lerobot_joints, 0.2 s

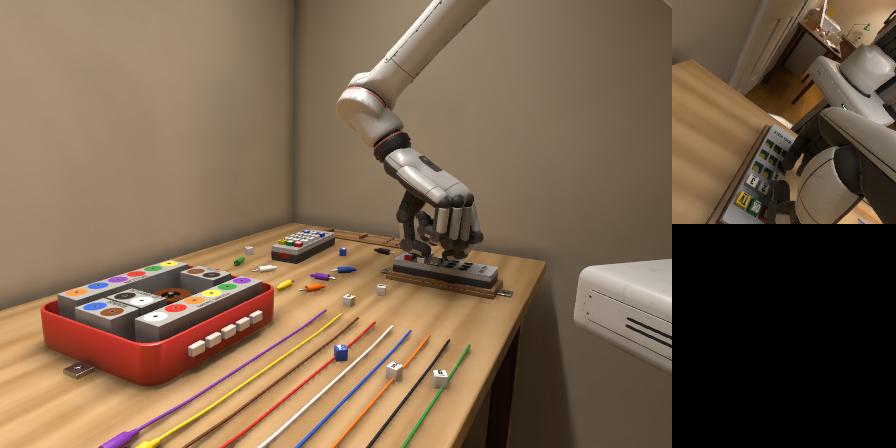R joints -32 38 94 -37 101 142, 467 203 45, 0 0 -100, -75 -66 0, 6, tips 24 47 155, 25 87 157, 9 61 105, -14 57 93, -30 56 85. Torso joints 493. Base. Camera -249 635 281, 92 -32 -21, -32 -95 3
{"j1.pos": -31.9, "j2.pos": 38.4, "j3.pos": 94.2, "j4.pos": -37.1, "j5.pos": 101.1, "j6.pos": 141.6, "grip.pos": 5, "thumb_x.pos": 24.1, "thumb_y.pos": 46.7, "thumb_z.pos": 155.2, "index_x.pos": 24.9, "index_y.pos": 87.1, "index_z.pos": 157.2, "middle_x.pos": 9.2, "middle_y.pos": 61.4, "middle_z.pos": 105.3, "ring_x.pos": -14.2, "ring_y.pos": 57.0, "ring_z.pos": 93.5, "little_x.pos": -30.2, "little_y.pos": 55.7, "little_z.pos": 85.0, "t1.pos": 492.9, "forward.pos": 0.0, "left.pos": 0.0, "turn_left.pos": 0.0}

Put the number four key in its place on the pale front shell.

{"j1.pos": -31.9, "j2.pos": 38.5, "j3.pos": 94.3, "j4.pos": -37.0, "j5.pos": 100.8, "j6.pos": 141.7, "grip.pos": 1, "thumb_x.pos": 24.1, "thumb_y.pos": 49.7, "thumb_z.pos": 154.2, "index_x.pos": 25.9, "index_y.pos": 82.1, "index_z.pos": 156.2, "middle_x.pos": 9.1, "middle_y.pos": 62.1, "middle_z.pos": 105.1, "ring_x.pos": -14.3, "ring_y.pos": 56.9, "ring_z.pos": 93.5, "little_x.pos": -29.8, "little_y.pos": 55.8, "little_z.pos": 84.9, "t1.pos": 492.9, "forward.pos": -0.2, "left.pos": 0.1, "turn_left.pos": 0.0}
